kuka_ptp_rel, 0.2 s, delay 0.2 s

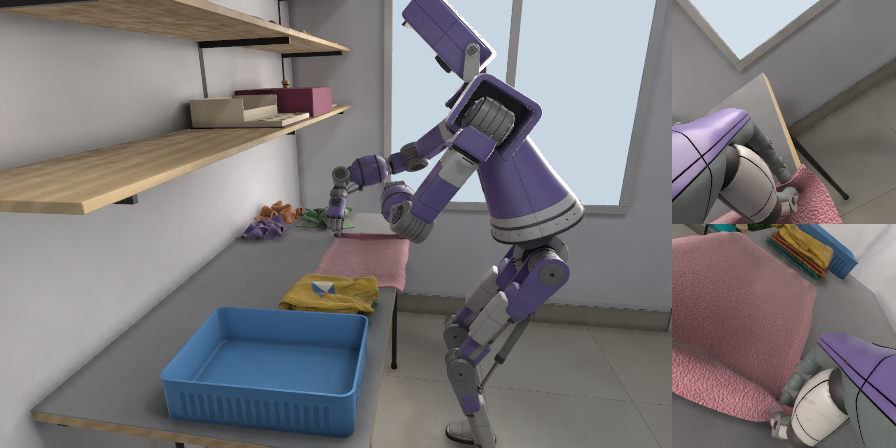R joints 67 37 -52 64 93 -69 -80, 514 -195 15, 0 1 -100, 4 100 1, 0, tips 16 38 121, 17 57 122, 7 43 70, -10 40 63. L joints 56 2 -77 93 37 -60 -8, 288 -210 15, 0 -1 -100, -5 100 -1, 0, tips 16 -38 121, 17 -56 121, 7 -44 70, -10 -41 62. Torso joints 453. Base. Camera 181 1299 569, 21 -92 -32, -98 -21 -3

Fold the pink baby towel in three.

R: PTP_REL {A1 -0.12, A2 0.01, A3 -0.06, A4 0.59, A5 -0.20, A6 0.18, A7 0.55}
R: SET_thumb({thumb_x -0.3, thumb_y 3.9, thumb_z -0.8})
R: SET_index({index_x 0.1, index_y -2.7, index_z -0.3})
R: SET_middle({middle_x 0.0, middle_y 0.0, middle_z -2.8})
R: SET_ring({ring_x 0.0, ring_y 0.0, ring_z -1.2})
L: PTP_REL {A1 -0.12, A2 0.30, A3 -0.02, A4 0.37, A5 -0.08, A6 -0.04, A7 0.06}
L: GRIP(0.1)
L: SET_thumb({thumb_x -0.8, thumb_y -2.7, thumb_z -0.5})
L: SET_index({index_x 0.8, index_y 4.4, index_z -0.6})
L: SET_middle({middle_x 0.0, middle_y 0.0, middle_z -1.1})
L: SET_ring({ring_x 0.0, ring_y 0.0, ring_z -0.9})
